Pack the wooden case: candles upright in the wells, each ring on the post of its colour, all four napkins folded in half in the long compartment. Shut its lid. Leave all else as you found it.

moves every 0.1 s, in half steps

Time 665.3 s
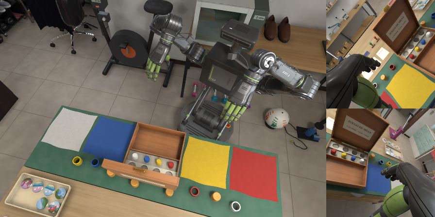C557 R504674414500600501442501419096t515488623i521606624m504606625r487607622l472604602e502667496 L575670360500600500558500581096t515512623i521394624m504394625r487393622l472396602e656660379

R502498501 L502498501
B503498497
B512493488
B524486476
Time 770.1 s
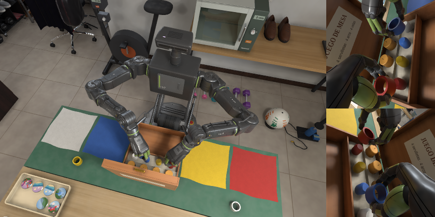C557 R481747338491599487563495422037t515520624i524572625m506572625r490542556l478542551e415711415 L519746328504598483591504542037t515481624i524429625m506428625r490457556l478459551e611714367

R527522493e518504483 L481522505
R515524495 L487520502
R505514499 L495510501e498500499
hold
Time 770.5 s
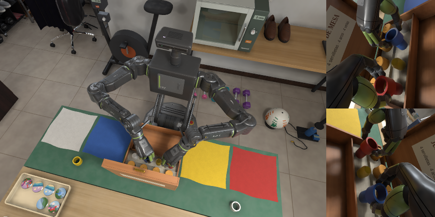C557 R485752337491599486564495423037t515520624i524572625m506572625r490542556l478542551e417712413 L517751328504599483591503541037t515481624i524429625m506428625r490457556l478459551e609715366

hold
hold
R500500500502500497500 L501502503
R499504497504500493500 L501508503500502500500
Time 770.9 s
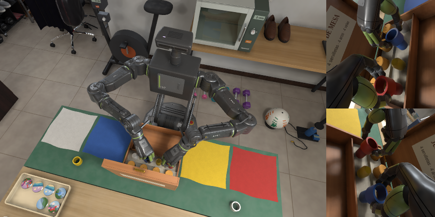C557 R485752337492599487564495423037t515520624i524572625m506572625r490542556l478542551e417713413 L517751328504599483591504541037t515481624i524429625m506428625r490457556l478459551e609715366

R498508499 L501510503
R499512502 L501512503
R499514502 L499514502
R499516502 L499516502
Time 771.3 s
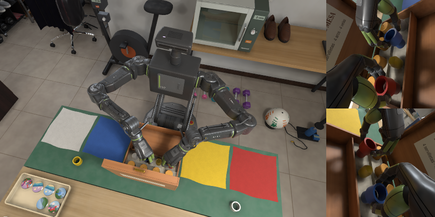C557 R485755336494599488564494423037t515520624i524572625m506572625r490542556l478542551e417715413 L517754328503599484591504540037t515481624i524429625m506428625r490457556l478459551e610716367

R499516502 L499516502
R501516503 L501516503
R501516503 L501516503
R499516502 L499514502
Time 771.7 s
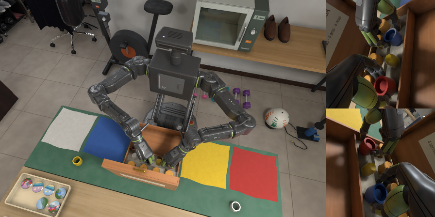C557 R485759336494599488564494423037t515520624i524572625m506572625r490542556l478542551e417717413 L517758328503599483591504540037t515481624i524429625m506428625r490457556l478459551e610718367

R499510502 L499508502
hold
hold
hold
Rt501507499i500496499m500497499 Lt501494499i499502499m500503499
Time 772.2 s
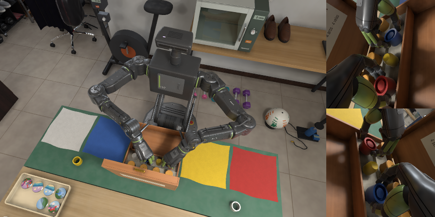C557 R485761336494599488564494423037t515520624i524572625m506572625r490542556l478542551e417718413 L517759328503599483591504540037t515481624i524429625m506428625r490457556l478459551e610719367

Rt499500500i500499500m500499500 Lt500499500i500501500m500501500
Rt500498500i500502500m500502500 Lt500502500i500498500m500498500
Rt500496500i500505500m500504500 Lt500504500i500496500m500496500
Rt500494500i500509500m500508500r500499502l500499501 Lt500507500i500490500m500491500r500501502l500501501
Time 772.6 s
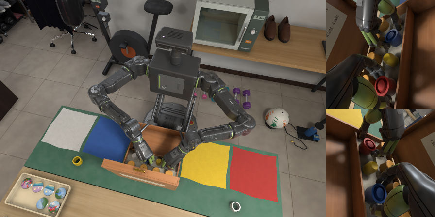C557 R485761336494599488564494423044t515517624i524576626m506575625r490542556l478542551e417718413 L517759328503599483591504540044t515484624i524426625m506425625r490457556l478459551e610719367

Rt500495500i500507500r500497503l500499504 Lt500505500i500492500m500493500r500503503l500502505
Rt500498500i500503500r500499506l500499503 Lt500502500r500502506
Rr500499504l501499505 Li500499500r500501504
Rr500500503 Ll501500502
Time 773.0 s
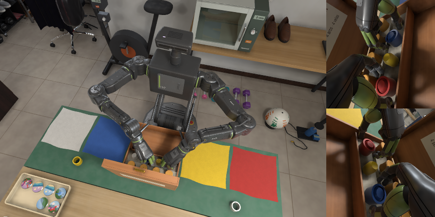C557 R485761336494599488564494423052t515513624i524581626m506580625r490540562l479540556e417718413 L517759328503599483591504540054t515487624i524419625m506419625r490460561l478461556e610719367

Rr500500502l501499504 Lr500500502l501500502
Rr500500502
Rr500500502 Lr500500502l500500502
Rr500500502l500500501 Lr500500502l500500502
R501488503r500500502 L499488502r500500502
R501468503 L501470503r500500502
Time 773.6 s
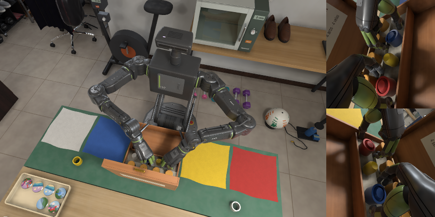C557 R485760336494599488564494423052t515513624i524581626m506580625r490540565l479539559e417717413 L517759328503599484591504540053t515487624i524419625m506419625r490460565l478461559e610719367

R498450503 L502452504
R494440506 L506442501498498499500
R474450508500504500500 L525452494498494499500
R442472511499510502500e472484530 L554472481499490502500e537488520
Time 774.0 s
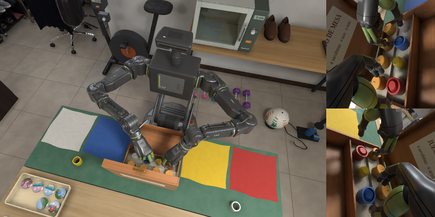C557 R483749337494599488563494422052t515513624i524581626m506580625r490540566l479539560e416713414 L519749328504598483591504542053t515487624i524419625m506419625r490460566l479461559e611715367

R416490515499514502500e459492545 L576488471498486503500
R404496516498516503500 L588492467498484503500
R398496518500518504500 L592494465498482503500
R399496516500518504500 L593496463498482503500
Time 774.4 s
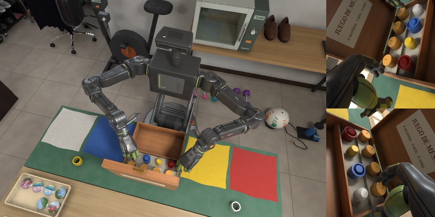C557 R463748340490599488554495416052t515513624i524581626m506580625r490540566l479539560e407712424 L537747321503598482585507552053t515487624i524419625m506419625r490460566l479461559e623715375

R397498515499518502500 L590496459498482503500
R398498510499518502500 L586498454499482502500
R396500505499518502500e478498540 L582500449497482501500
R398502499501518503500 L580502446497482501500
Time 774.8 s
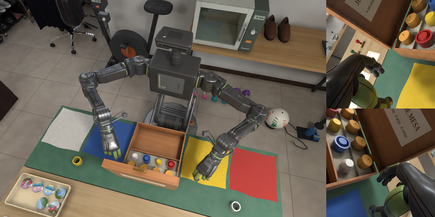C557 R441748342488599489542495409052t515513624i524581626m506580625r490540566l479539560e400713434 L556747310504598481577509563053t515487624i524419625m506419625r490460566l479461559e631717381

R398504494500518500500 L580502441497482501500e512500512
R398504494500520500500 L579502440497482501500e506498506
R398502494500520500500 L578502442496482502500e506502506
R397504496499520502500 L579502443496482502500e500500500
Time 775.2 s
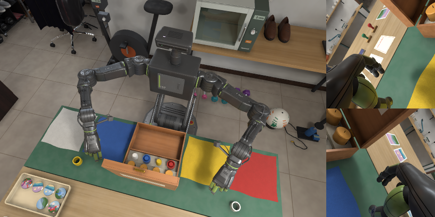C557 R419749340486599491528495404052t515513624i524581626m506580625r490540566l479539560e398714439 L574748297505598480568511573053t515487624i524419625m506419625r490460566l479461559e632717383

R398502494499518502500 L579500443497482501500
R398504494500518500500 L579500443497482501500
R408508493500516500500 L570506447499484502500
R424516494499514502500 L556516454499488502500
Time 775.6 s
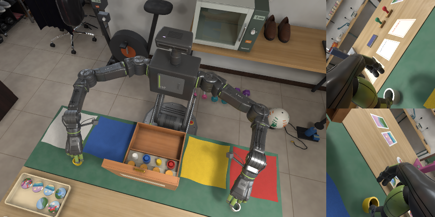C557 R397751338485599493515496401052t515513624i524581626m506580625r490540566l479539560e398716440 L590749285506598480558512581053t515487624i524419625m506419625r490460566l479461559e631718381

R447522491499508502500 L540524466
R463528492 L526528476498498499500
R480524495 L513522487
L505508496
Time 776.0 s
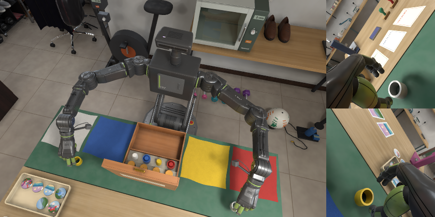C557 R388757336484599494512496401052t515513624i524581626m506580625r490540566l479539560e398718438 L597755279507598480556513582053t515487624i524419625m506419625r490460566l479461559e629720379

R499500502
hold
L499498502
R500504500t500496500i500504500m500504500 L497506501t500503500i500497500m500497500
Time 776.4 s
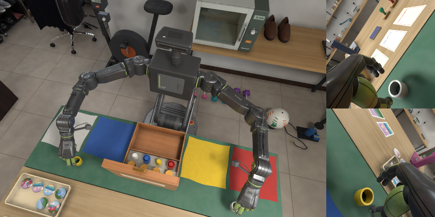C557 R388757336484598493512495401052t515513624i524581626m506580625r490540566l479539560e398718438 L597755279507598480556513582053t515487624i524419625m506419625r490460566l479461559e628720379

R500516500 L497518501
R500528500 L497528501t500503500
R497532501e499508497 L498532499
R497532501e500506496 L499532502
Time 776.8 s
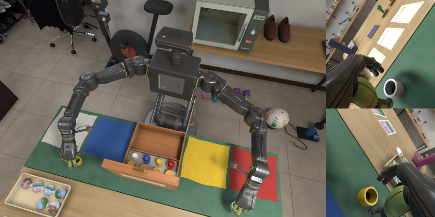C557 R388763336484599494512496401059t515510624i524584626m506584625r490540566l479539560e399720438 L596761278507598480556513582059t515490624i524416625m506416625r490460566l479461559e628722379

R499532502 L499532502
R501532503 L501530503
R501526503 L499524502
R499514502 L499514502
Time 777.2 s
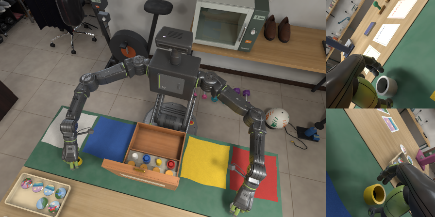C557 R388769336484599494512495401060t515510624i524584626m506584625r490540566l479539560e398722438 L596768278507598480556513582059t515490624i524416625m506416625r490460566l479461559e629724379

L499506502
hold
R502498501
hold
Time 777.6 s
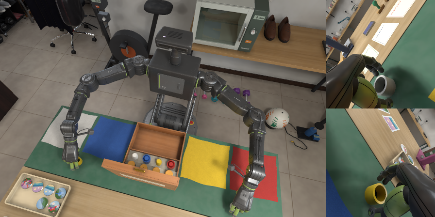C557 R388770336484599493512495401060t515510624i524584626m506584625r490540566l479539560e398723438 L596769278507598480556513582059t515490624i524416625m506416625r490460566l479461559e628725379

hold
hold
L499496502
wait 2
L501496503
hold
Rt500506500i500495500m500495500 Lt500494500i500505500m500505500
hold
Ri500495500m500495500 Li500505500m500505500
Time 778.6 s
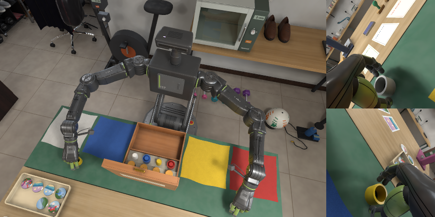C557 R388770336484599493512495401052t515514624i524581626m506581625r490540566l479539560e399723438 L596769278507598480556513582052t515487624i524420625m506420625r490460566l479461559e629725379

Rt500504500i500495500m500495500 Lt500496500i500505500m500505500
Rt500504500i500495500m500495500 Lt500496500i500505500m500505500
Ri500494500m500495500 Lt500496500i500505500m500505500
Rt500504500i500494500m500495500 Lt500496500i500505500m500505500
